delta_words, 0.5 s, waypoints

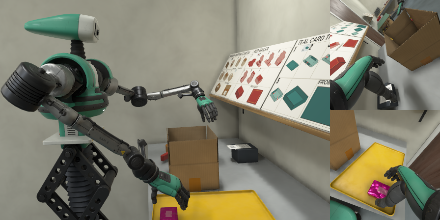R -12 418 851, -6 92 39, 100 6 2, 75, tips 15 2 124, 21 92 126, 4 92 125, -13 92 121, -28 93 108. L 210 272 1458, 21 97 -14, -15 18 97, 96, tips 15 12 123, 21 -106 124, 4 -107 125, -13 -107 122, -28 -104 102. Base. Camera 503, -1 14 99, 100 6 0

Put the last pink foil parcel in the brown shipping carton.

R left 2 down 50 near 4 tipaway 0 open 1t500500500i500500500m500500500r500500500l500501500 L right 0t500499500i500500500m500500500l500499500 B500500500
